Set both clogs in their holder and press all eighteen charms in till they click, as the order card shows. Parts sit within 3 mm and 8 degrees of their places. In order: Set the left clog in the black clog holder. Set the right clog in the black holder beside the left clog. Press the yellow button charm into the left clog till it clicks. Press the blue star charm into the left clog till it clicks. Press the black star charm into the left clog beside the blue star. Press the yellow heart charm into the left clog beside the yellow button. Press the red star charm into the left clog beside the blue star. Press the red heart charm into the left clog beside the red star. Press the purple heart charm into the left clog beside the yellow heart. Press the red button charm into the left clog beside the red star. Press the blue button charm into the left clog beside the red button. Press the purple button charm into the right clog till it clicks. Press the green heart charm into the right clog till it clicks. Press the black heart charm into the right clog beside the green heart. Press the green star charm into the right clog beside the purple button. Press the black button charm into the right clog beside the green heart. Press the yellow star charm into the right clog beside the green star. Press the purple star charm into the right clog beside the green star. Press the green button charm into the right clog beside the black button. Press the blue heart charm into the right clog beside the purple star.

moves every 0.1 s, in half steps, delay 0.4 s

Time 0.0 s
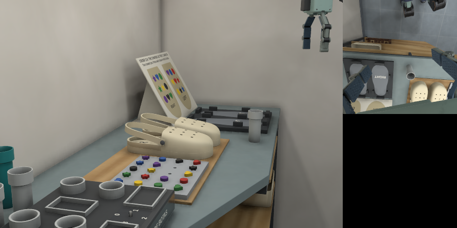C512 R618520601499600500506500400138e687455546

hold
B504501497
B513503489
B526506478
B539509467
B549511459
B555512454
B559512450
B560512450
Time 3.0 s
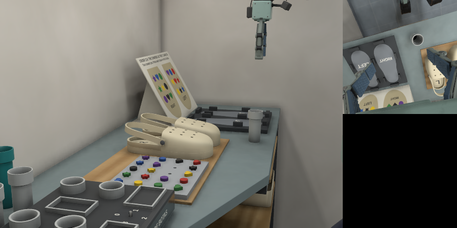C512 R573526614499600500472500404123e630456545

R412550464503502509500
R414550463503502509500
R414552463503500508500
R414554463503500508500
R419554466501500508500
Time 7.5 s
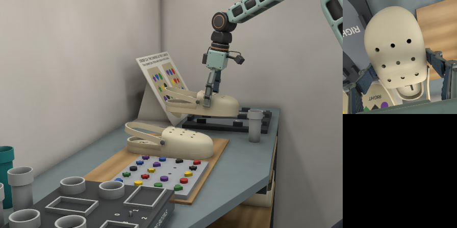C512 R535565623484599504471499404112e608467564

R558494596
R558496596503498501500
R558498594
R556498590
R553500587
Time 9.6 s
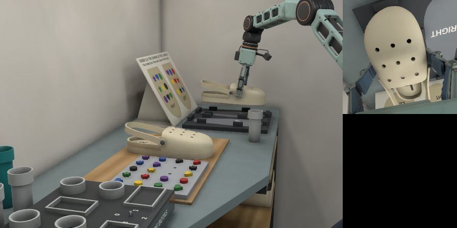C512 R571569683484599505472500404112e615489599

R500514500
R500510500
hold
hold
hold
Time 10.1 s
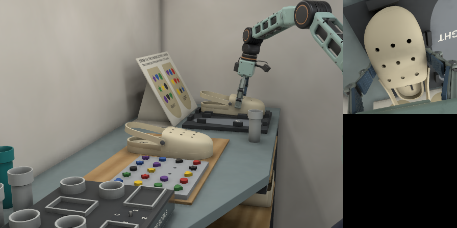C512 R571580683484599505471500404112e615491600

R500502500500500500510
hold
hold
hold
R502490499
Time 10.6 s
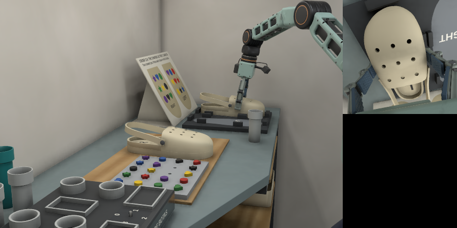C512 R571581683484599505471500404112e614491600

R506474498
R507450495
R507432491
R497434467
R475452432
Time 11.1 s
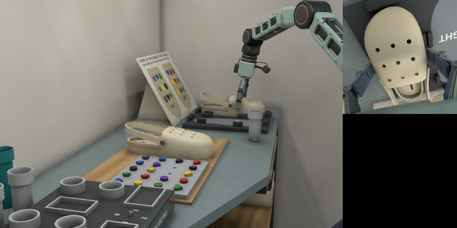C512 R571580683484599505471500404122e614491600

R456472408
R449484401
R450490403
R450492403
R449492401
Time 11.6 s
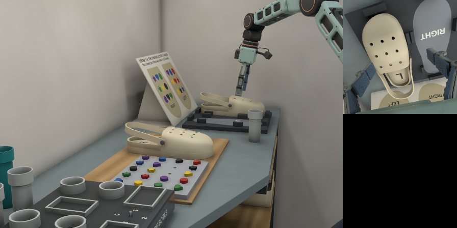C512 R568565672484599506471501404122e616481592

R449494401
R449496401
R447498402
R447498402
R447498402
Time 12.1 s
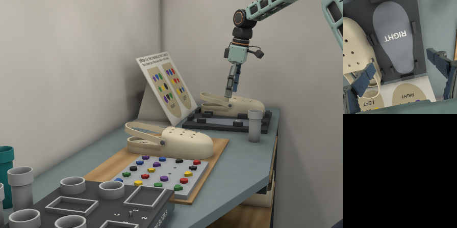C512 R554562646484599506471501404122e614469574

R447498402
R449500401
R450500403
R448500404
R449500406
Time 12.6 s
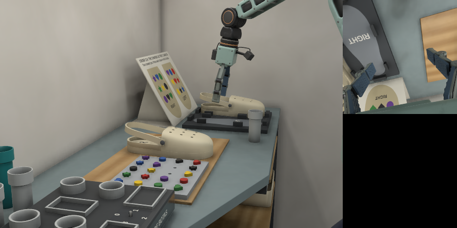C512 R540562618484599505471501404122e613463561

R447502402
R447504402499498498500
R448506404
R449506406e476506487
R449506408e475508490
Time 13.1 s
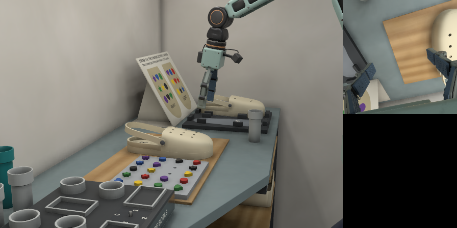C512 R526562591484599505471500404122e611461552

R456508420
R462508431
R474508452
R485508469
R492508484
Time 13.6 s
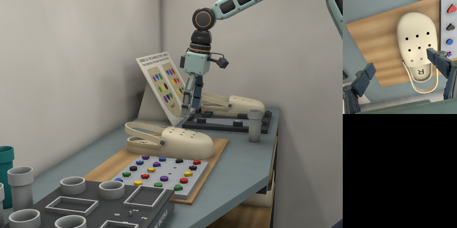C512 R512564565485599505472501404122e604463547

hold
hold
hold
hold
R498514501
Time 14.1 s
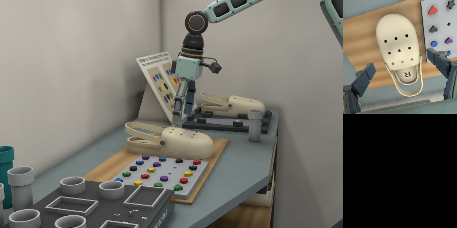C512 R507566555485599505472500404122e599465544

R496532501500502500500
R494550500
R492560501
R492556501
R494546502
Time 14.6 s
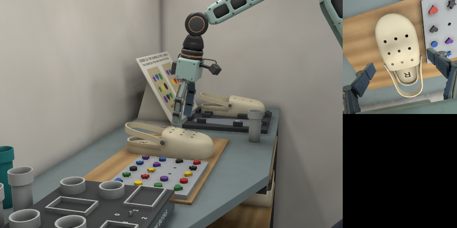C512 R507568556485599505472500404122e599465545

R496530501
R496518501
R498508501
hold
R500500500
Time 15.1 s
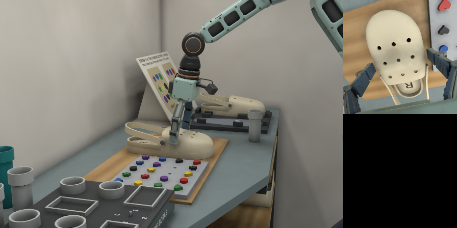C512 R505582556486599505471500404122e592469546

R500500500500500500468
hold
hold
hold
R500498500
R500490500
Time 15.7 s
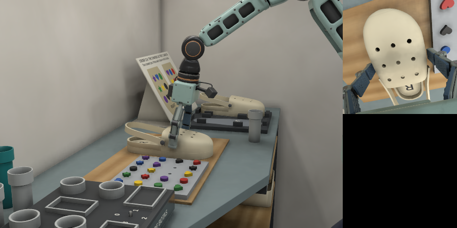C512 R504583556485599505471500404120e591470546

R499476503
R494462513
R491452527
R501452551
R516458573
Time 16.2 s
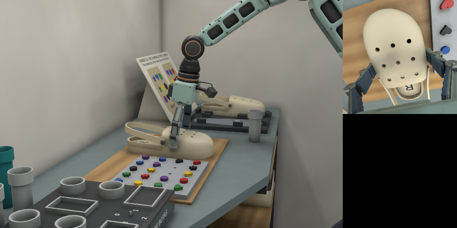C512 R504583556486599505471500404112e591470546

R529464585
R538470588501500502500
R546476592
R548482591500500500500
R550484590
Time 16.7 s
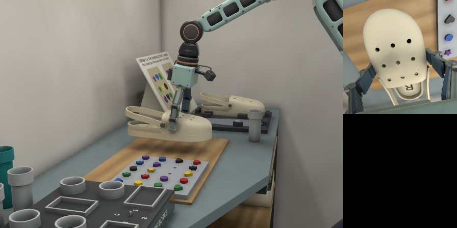C512 R505571567485599505471500404112e595468549

R552486590
R554488589
R556490588
R557490588
R557492586503500501500
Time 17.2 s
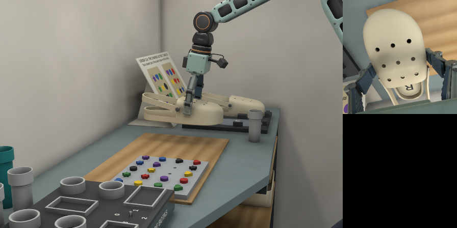C512 R517565592485599504472500404112e604465556

R559494587
R561496584
R562496584500500500500
R563498579
R562500575
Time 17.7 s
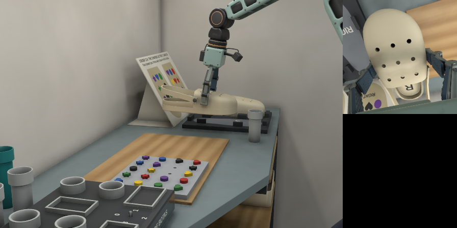C512 R532562617484599505472500404112e610465562

R561502567
R553502553
R546504539
R534504522
R522504509
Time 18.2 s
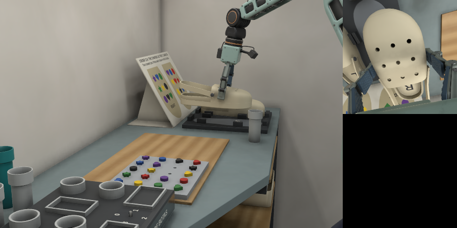C512 R548562637484599505472500404112e614467571

hold
hold
R500500500
hold
hold
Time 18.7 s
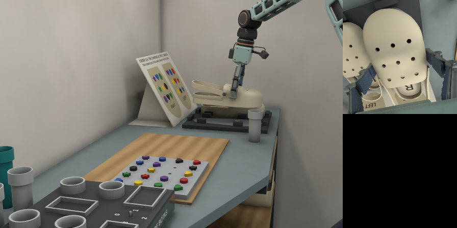C512 R560563649484599505472500404112e618468574

hold
R502512499
R500528500
R500542500498498501500
R500548500
R502548499
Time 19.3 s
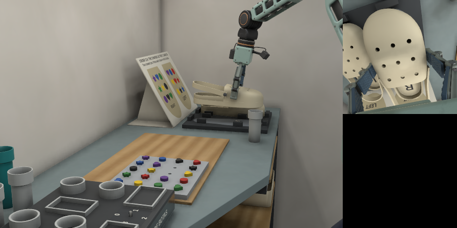C512 R561564649484599505472500404112e618468574

R499540498
R499532498
R500526500
R500516500
R500508500
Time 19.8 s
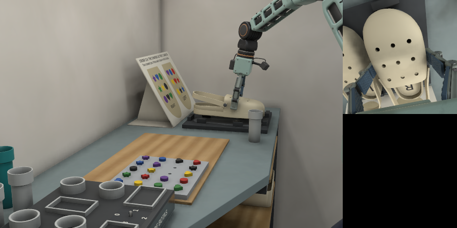C512 R561575649484599504473500404112e616470578

hold
R500504500
hold
hold
R500504500498500501510
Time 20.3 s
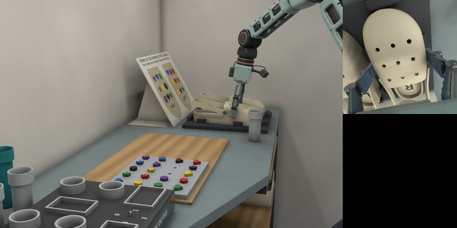C512 R561581649484599505472500404112e615472579

hold
R500504500
hold
R502490499
R506474498
R507452495
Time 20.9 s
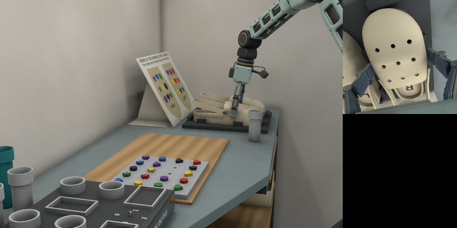C512 R561581649484599505472500404122e615472580

R507432491
R495434470
R474454435
R456474409500500500460
R450482403500500500460
